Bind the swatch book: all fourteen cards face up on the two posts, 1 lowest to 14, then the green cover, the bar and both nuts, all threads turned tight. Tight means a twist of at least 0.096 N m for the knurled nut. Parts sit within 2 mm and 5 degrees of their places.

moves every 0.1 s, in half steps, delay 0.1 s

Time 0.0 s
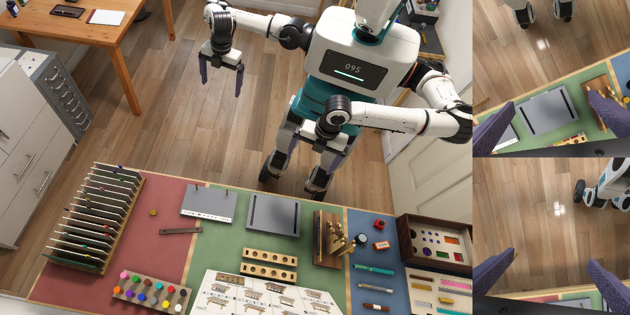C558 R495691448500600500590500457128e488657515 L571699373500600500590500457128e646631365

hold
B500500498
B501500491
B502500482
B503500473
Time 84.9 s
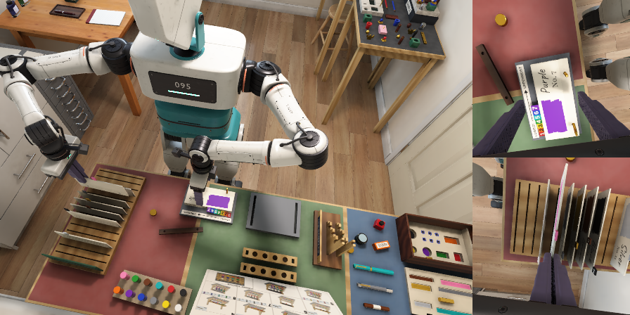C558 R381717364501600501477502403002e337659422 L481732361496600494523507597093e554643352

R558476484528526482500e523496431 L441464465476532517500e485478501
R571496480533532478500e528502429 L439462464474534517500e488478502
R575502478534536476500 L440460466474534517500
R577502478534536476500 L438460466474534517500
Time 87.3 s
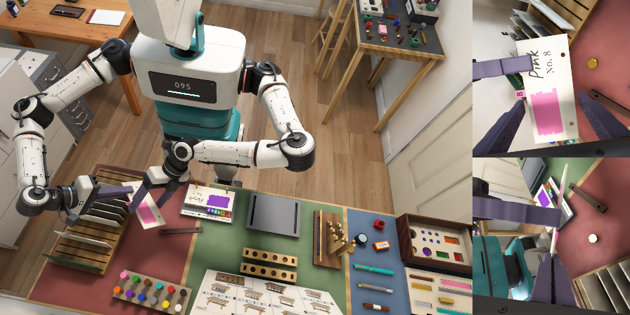C558 R426712350564564542446576465002e356670392 L438716337446576464563565543093e546644349

L500500500
L500500500500500500460
L500500500500500500490
R500500500500500500518 L500500500500500500490
L500500500500500500490
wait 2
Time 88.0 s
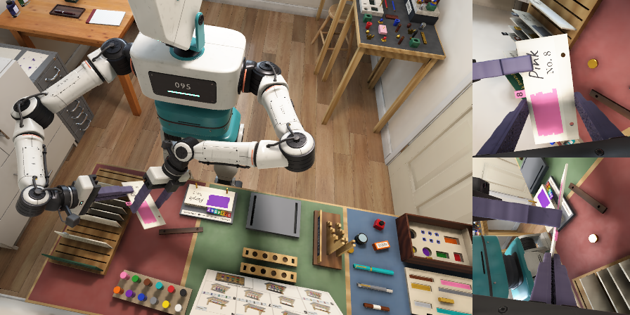C558 R426712350564564542446576465002e356670392 L438716337446576464563565543079e546644349

hold
hold
R489490493
R470472481
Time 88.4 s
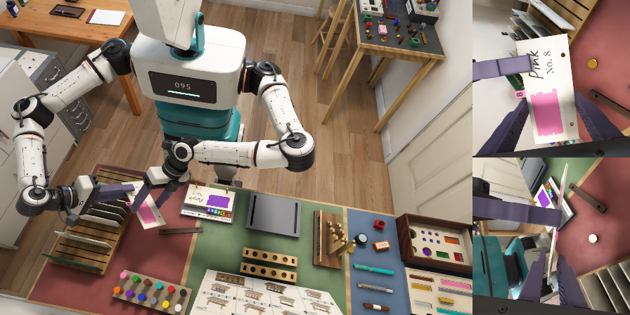C558 R425711350564564542446576465020e356669392 L438716337446576464563565543079e546644349

R457472481495494504500 L507502502502498499500
R456494490488488508500 L519506506505492496500
R451518498479480513500 L539514516512484492500
R439532502473472520500 L564522527521474487500
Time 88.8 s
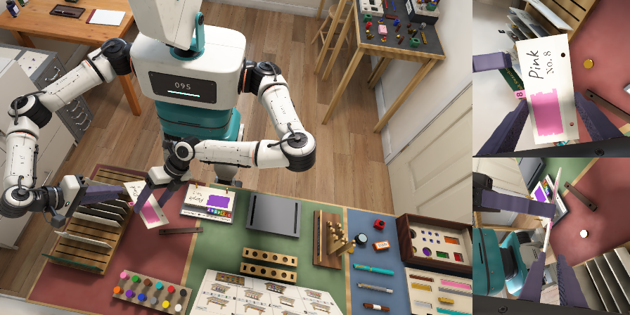C558 R415710347556572541446570453020e356666391 L443718339451580464562561549079e547644350

R434538504470468523490 L581530533528466482500e521486506
R430538501467468522500 L591532538530462481500e522488507
R428536499465468522500 L595534542529462479500e523494507
R430536501466466524500 L595534542531462479500e528498507
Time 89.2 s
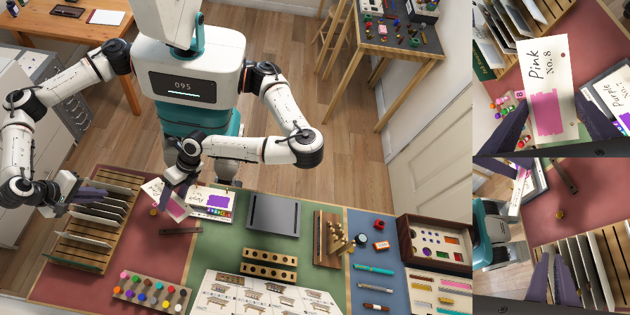C558 R399718347533589532451546426010e351663396 L462724347471592472552539576079e552642351

R432536498468466524500 L595534542531460479500
R431536496468468524500 L595532542531460479500
R434534497467468522500 L590532541529464479500
R436532499469470521500 L581532540528466482500
